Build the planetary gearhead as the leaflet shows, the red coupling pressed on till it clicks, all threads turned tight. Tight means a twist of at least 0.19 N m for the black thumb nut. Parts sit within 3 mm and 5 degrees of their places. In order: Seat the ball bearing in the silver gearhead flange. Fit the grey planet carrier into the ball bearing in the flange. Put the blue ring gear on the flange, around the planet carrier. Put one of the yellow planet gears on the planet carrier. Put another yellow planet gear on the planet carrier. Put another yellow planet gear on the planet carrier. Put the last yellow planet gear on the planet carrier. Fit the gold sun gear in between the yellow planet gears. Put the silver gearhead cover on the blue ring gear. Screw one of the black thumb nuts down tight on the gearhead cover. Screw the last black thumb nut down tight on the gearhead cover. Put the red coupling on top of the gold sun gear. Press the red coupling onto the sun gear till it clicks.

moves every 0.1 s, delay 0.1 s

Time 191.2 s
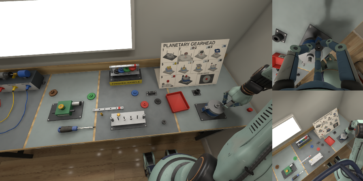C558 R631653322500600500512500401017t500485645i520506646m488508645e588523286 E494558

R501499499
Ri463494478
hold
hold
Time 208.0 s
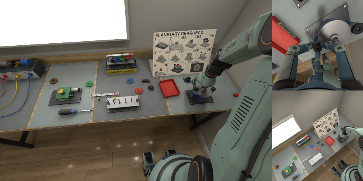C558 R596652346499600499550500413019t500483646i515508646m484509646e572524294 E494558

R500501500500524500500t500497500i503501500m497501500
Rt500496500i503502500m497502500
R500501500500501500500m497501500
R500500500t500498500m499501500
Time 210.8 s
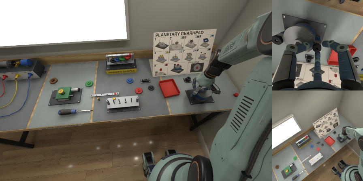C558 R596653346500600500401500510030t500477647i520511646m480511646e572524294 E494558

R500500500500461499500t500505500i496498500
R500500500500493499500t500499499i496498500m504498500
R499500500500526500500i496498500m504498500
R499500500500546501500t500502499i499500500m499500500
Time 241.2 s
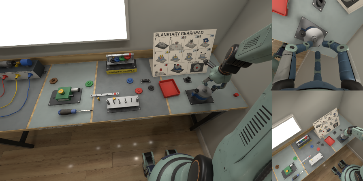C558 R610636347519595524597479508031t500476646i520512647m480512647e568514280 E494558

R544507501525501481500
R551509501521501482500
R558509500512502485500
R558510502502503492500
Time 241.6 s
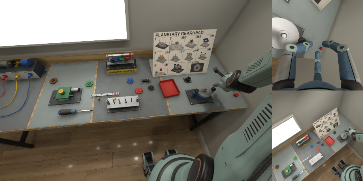C558 R631638348541574552588453496031t500476646i520512647m480512647e574516281 E494558

R557510504490504500500
R555511505480504507500
R547514505475504513500
R540518503473504516500
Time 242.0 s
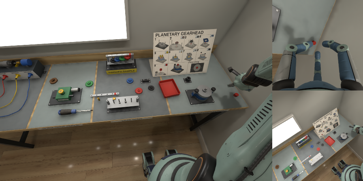C558 R655643350541584535590456501031t500476646i520512647m480512647e586524287 E494558

R535527501476503519500
R528536502481502520500
R516533502489501514500
R506524501496500506500
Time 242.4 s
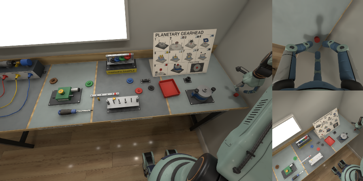C558 R668656350515599504599485507031t500476646i520512647m480512647e603544297 E494558

R501514500499500501500
R500508500
R501504500
hold
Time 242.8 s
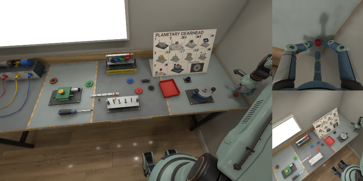C558 R669662350512599501599488508031t500476646i520512647m480512647e608551300 E494558

R500500500
hold
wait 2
R504508498499500500500
R507516497
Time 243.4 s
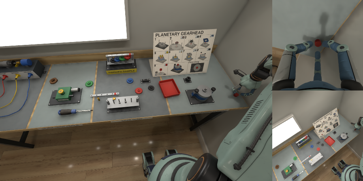C558 R669662350512599502599487508031t500476646i520512647m480512647e608551300 E494558

R505520498
R501519499
R500510500
R500503500
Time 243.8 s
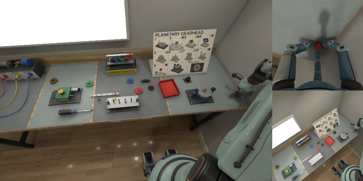C558 R671670349512599501599488508031t500476646i520512647m480512647e611557302 E494558

hold
Rt500504500i496498500m505497500
hold
Rt500504500i496498500m505497500
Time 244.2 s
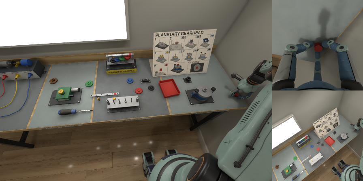C558 R671671349512599501599488508027t500478646i519511647m482511647e611557302 E494558

Rt500504500i496497500m505497499
Rt500504501i499500500m501500500
Rt500502500
Rt500503498i493497497m507496497
Rt500506496i488493494m513492493
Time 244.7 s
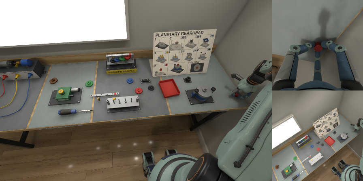C558 R671671349512599501599488508022t500483647i518510647m484510647e611557302 E494558

Rt500509495i484491492m516490491
Rm515492492
Ri486493493
hold
hold
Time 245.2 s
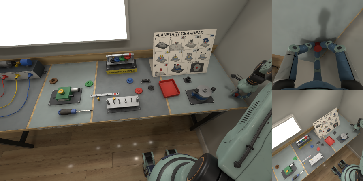C558 R671671349512599501599488508018t500483646i516508646m485508647e611557302 E494558

R499486500501500500500
R498471500503500498500
R493459499508500489500
R485455498514500480500
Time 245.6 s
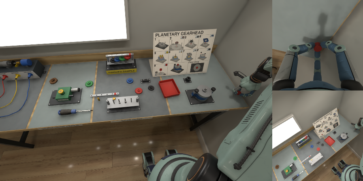C558 R670663349516599505598484507018t500483646i516508646m485508647e609552300 E494558

R475459497521499479500
R467469497526497481500
R458479497527497484500
R449486496522497489500
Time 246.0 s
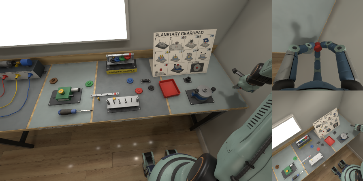C558 R659646349543582536589454498018t500483646i516508646m485508647e593529291 E494558

R444491497508498500500
R446495499495498510500
R464498499490499511500
R480499501491500509500
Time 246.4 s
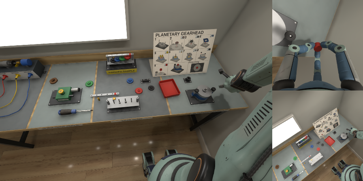C558 R637642348541580544590456497018t500483646i516508646m485508647e580520285 E494558

R485500504493499508500
R487500503492500506500
R491499501492501504500
R492499500492501504500
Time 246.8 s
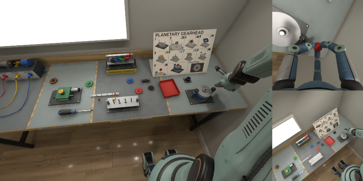C558 R630642348532589534594466501018t500483646i516508646m485508647e577518284 E494558

R490499500492500505500
R487499501492500506500
R474499501486501510500
R459499501480501514500
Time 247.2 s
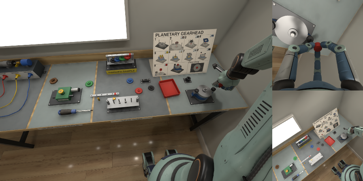C558 R625642348524595521596474505018t500483646i516508646m485508647e575519285 E494558

R462500501484501511500
R473502500491501505500
R485503499496500502500
R491502500498500501500
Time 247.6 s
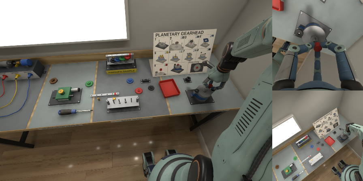C558 R610642347513599502599487507018t500483646i516508646m485508647e573521289 E494558

hold
R499501500i486494493m515493492
hold
hold
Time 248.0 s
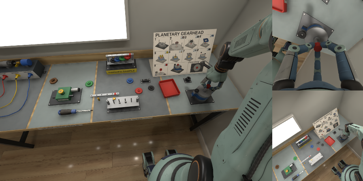C558 R609643347512599500599488507018t500483646i516508646m485508647e572521290 E494558

hold
R500504500501500500500
R500508499502500500500
R500507499
R500505499
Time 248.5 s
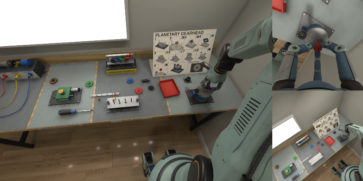C558 R609644347512599502599488507018t500483646i516508646m485508647e572521290 E494558

R500504500500500499500
R500504500
R500504500
R500504500t500507497i489496495m511494495
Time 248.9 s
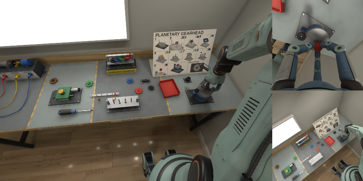C558 R609646347513599502599487507018t500483646i516509646m485508646e573522291 E494558

Rt500502499i496498498m504498498
Rt500499500i501500500m499501500
Rt500496500i503501500m497502500
Rt500495500i504502500m496502500
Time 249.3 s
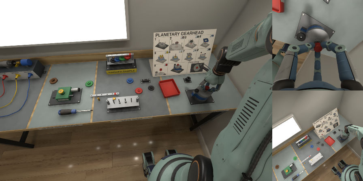C558 R609647347513599502599487507020t500483646i517509646m485509647e573522292 E494558

Rt500494501i504503500m494503500
Rt500497501m496502500
Rt500498501
hold
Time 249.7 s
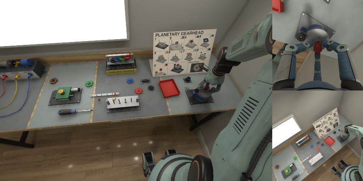C558 R609647347513599502599487507031t500477646i521511646m479511647e573522292 E494558

hold
R500494500
R500489500500500501500
R502488499499500507500
R503489500498500513500
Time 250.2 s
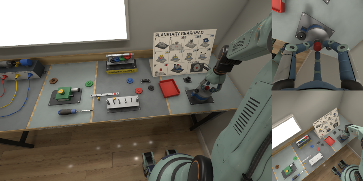C558 R609645347513599502599487507032t500476647i521512647m479512647e573521291 E494558

R502493501498500510500
hold
hold
Rt500505500i496498500m504498500
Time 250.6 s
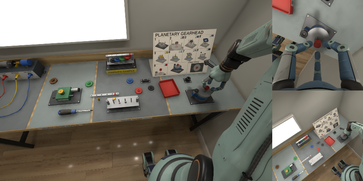C558 R609642347500600500600500507032t500476647i521512647m479512647e575522290 E494558

hold
Rt500506500i496498500m504498500
Rt500506500i496498500m505498500
Rt500505500i496498500m504498500
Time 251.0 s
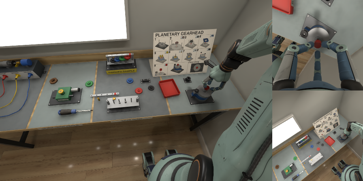C558 R609642347500600500600500507024t500481647i518510647m482510647e575522290 E494558

Rt500506500i496498500m505498500
Rt500506500i496497500m505497500
Rt500506500i496497500m505497500
Rt500506500i495497500m505497500
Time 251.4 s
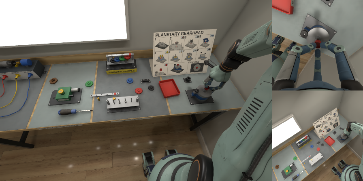C558 R609642347500600500600500507012t500488647i514508647m487508647e575522290 E494558

Rt500506500i495498500m505497500
Ri495498500m505497500
Ri495497499m505497499
Rt500502499m503498499
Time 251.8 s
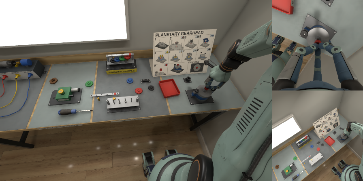C558 R609642347500600500600500507001t500494648i509505647m492505648e576522290 E494558

Rt500505497i494496497m506496496
Ri495497497
Ri495497497m506496496
hold
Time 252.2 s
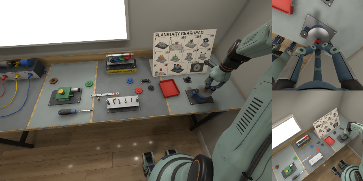C558 R609642347500600500600500507000t500494647i507505647m493505647e576522290 E494558

Rm506496497
R500502500
R500504500
R500506500
R500507500t500506497i493496496m507495496
R500508500t500511495i488493493m513492492
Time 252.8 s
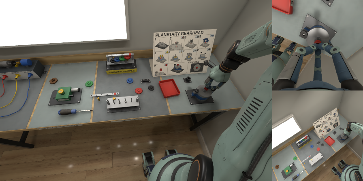C558 R609643347500600500600500507000t500494647i507505647m494505647e576522291 E494558

R500508500t500513493i486491491m515490490
R500509500
R500511500
R500513500i486491491
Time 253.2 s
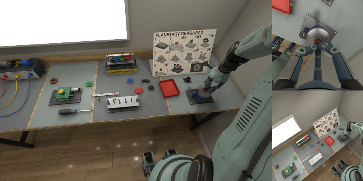C558 R609644347500600500600500507000t500495647i507505647m494505647e576523292 E494558

R500512500
R500513500
R500515500
hold
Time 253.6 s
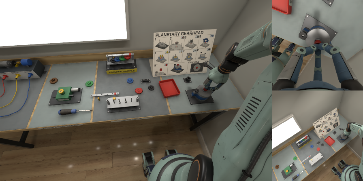C558 R609645347500600500600500507000t500496647i506505646m495505647e577524293 E494558

R500515500
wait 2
R500507500t500507495i490494493m510492493
R501498499t500489500i506503499m494502499
R505487495502502499500t500473501i524513501m475513501
R511476490506505496500t500464501i530517501m469517501
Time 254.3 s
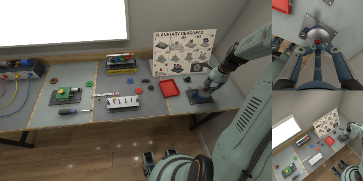C558 R609645346500600500600500507000t500493646i507504646m493504646e576523292 E494558

R517474484512509489500t500473500
R521476481517511483500
R521478480521511483500m495503499
R521479479523509484500
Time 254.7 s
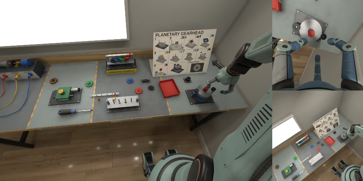C558 R617635341516597516599485494066t500458647i535520647m464520647e571514279 E494558

R524480478523506483500
R525479478521503482500
R523481481513502487500
R520485484505503492500
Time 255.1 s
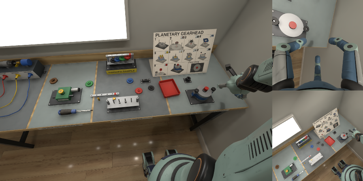C558 R627625333541580544591466476070t500457647i537521647m463521646e564508265 E494558

R511493492
hold
hold
hold
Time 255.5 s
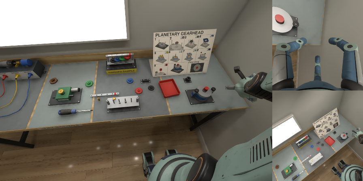C558 R632621329548575547588461472070t500457647i537521647m463522646e563506262 E494558

hold
hold
hold
hold
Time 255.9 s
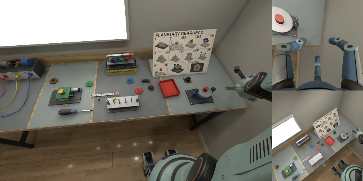C558 R632621329548575546588461472070t500457647i537521647m463522646e563507262 E494558

hold
hold
hold
hold
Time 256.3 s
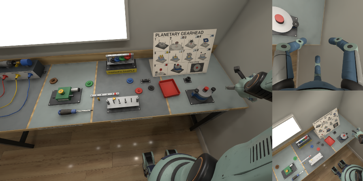C558 R632621329548575546588461472070t500457647i537521647m463522646e563507262 E494558

hold
hold
hold
hold
